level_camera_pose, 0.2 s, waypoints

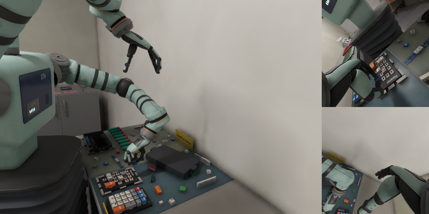R -59 72 613, 0 100 0, 99 0 12, 81, tips 13 -10 103, 18 89 104, 3 90 105. L -91 435 642, 0 100 1, 81 0 59, 6, tips 14 -26 90, 15 -50 92, 6 -38 55. Base. Camera 1297, 1 30 95, 100 -2 0
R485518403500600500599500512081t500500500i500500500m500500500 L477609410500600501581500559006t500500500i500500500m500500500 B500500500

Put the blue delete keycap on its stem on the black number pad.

L476611404500600500586500551000t500496499i501504498
